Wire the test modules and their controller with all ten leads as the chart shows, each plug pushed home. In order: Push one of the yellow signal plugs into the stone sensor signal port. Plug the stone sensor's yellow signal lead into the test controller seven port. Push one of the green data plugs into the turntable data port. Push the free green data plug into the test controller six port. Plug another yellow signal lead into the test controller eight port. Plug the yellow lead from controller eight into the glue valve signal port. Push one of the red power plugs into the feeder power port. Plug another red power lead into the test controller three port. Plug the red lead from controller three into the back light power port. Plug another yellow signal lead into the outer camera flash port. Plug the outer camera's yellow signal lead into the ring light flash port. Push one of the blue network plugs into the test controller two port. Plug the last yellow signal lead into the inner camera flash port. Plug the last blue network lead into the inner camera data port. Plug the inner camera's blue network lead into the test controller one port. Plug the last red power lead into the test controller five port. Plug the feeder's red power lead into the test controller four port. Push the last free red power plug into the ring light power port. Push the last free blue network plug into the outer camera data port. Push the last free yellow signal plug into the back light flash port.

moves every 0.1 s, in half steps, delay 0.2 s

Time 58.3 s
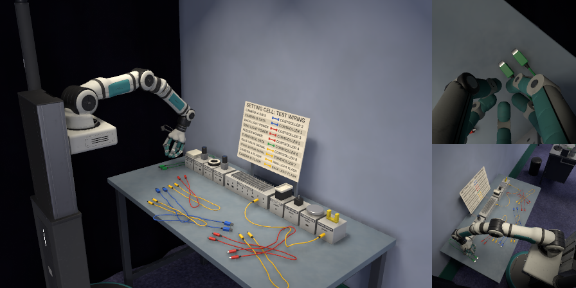C520 R435712784462590480581543541021t500481647i517494646m511515647r489515646l483494646e412593728

hold
hold
hold
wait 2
R503496495
R502496493
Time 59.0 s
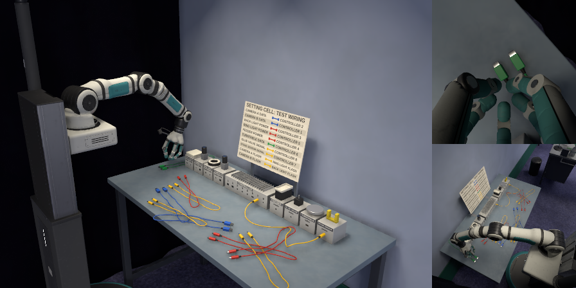C520 R434715785466591478577541549021t500481647i517494646m511515647r489515646l483494646e409598730

hold
hold
R499498498
R499502496t500499500i502499500m501502500r499502500l498500500
R494518493
R486538489t500499500r499501500
